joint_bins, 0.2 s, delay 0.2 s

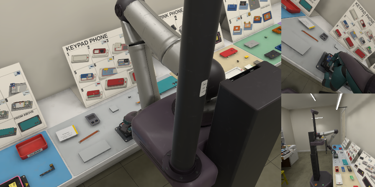R joints 1 80 8 131 5 -68 -8, 339 53 28, 0 0 -100, 100 5 0, 13, tips 18 27 107, 17 66 108, 6 43 73, -10 40 65, -21 39 59. Torso joints 877. Base. Camera -321 424 904, 64 -40 -66, -55 -84 -2

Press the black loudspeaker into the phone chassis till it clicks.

128 129 128 127 128 128 128 34 128 128 128 128 128 128 128 128 128 128 128 128 128 128 128 128 128 128 128
